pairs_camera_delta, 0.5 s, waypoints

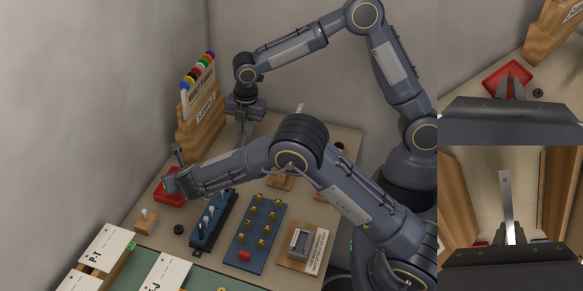R 79 -36 1315, 3 75 66, 92 23 -31, 18. L -114 89 1244, -26 2 96, 93 -27 26, 12. Base. Camera 962, -3 -75 -66

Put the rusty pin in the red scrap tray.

R: position x=+0 y=-1 z=-1 rotation rx=+0.1 ry=+0.0 rz=+0.0 grip=-17 | L: position x=-1 y=+18 z=+18 grip=-12 | base forward=+0 left=+0 turn_left=+0.0
